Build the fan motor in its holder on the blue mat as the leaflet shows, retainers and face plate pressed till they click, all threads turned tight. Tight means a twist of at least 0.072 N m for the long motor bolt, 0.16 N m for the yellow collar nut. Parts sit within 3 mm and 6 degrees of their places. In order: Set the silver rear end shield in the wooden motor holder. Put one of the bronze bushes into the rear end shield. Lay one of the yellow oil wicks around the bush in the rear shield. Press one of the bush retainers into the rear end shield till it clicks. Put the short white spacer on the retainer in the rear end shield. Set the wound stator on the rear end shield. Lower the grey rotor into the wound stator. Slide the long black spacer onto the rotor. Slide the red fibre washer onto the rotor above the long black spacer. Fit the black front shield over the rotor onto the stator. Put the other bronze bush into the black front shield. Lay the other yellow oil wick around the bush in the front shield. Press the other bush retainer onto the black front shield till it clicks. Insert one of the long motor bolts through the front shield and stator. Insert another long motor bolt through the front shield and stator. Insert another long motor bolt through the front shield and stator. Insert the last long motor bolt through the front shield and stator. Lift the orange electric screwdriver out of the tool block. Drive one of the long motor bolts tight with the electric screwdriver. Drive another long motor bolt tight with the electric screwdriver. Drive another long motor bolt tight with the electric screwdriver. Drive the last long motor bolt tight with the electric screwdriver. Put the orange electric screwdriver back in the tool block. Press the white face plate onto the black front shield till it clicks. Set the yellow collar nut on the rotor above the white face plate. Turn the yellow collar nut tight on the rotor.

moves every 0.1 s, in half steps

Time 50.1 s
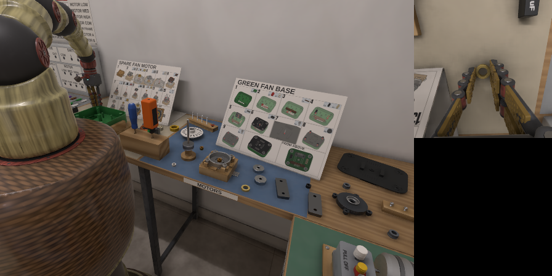C529 R342615554500600500410500544025e371503461

R501462496
R503462495
R503470497
R503488495
hold
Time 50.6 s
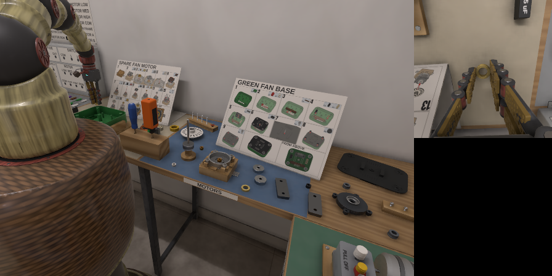C529 R342609554500600500410500544025e372498460

hold
hold
R503490495
R508468491
R518446486
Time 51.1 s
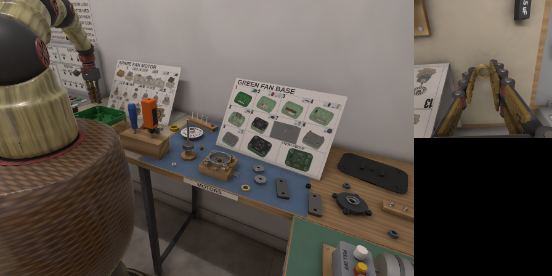C529 R343606553500600500410500544025e372496460

R545432471
R574440450
R593456438
R600474433500500500500
R602490433
